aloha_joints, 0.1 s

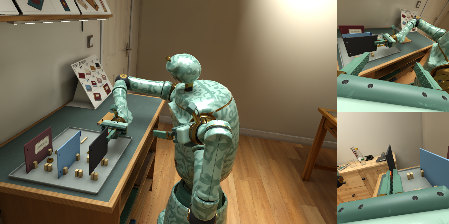R joints 114 21 -112 116 -27 -35 -43, 514 135 118, 36 93 -3, 93 -36 0, 3. L joints 38 47 63 137 -93 130 -41, 301 308 245, 46 -83 -32, -87 -49 1, 110. Torso joints 163. Base. Camera 519 1095 632, -23 -90 -37, -97 21 11
[0.664, 0.819, 1.103, 2.395, -1.614, 2.270, -0.709, 1.00, 1.998, 0.374, -1.947, 2.025, -0.469, -0.614, -0.748, 0.03, 0.163, 0.000, 0.000, 0.000]

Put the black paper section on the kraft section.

[0.667, 0.820, 1.103, 2.397, -1.613, 2.269, -0.705, 1.00, 2.016, 0.431, -1.945, 2.092, -0.422, -0.630, -0.742, 0.00, 0.163, 0.000, 0.000, 0.000]
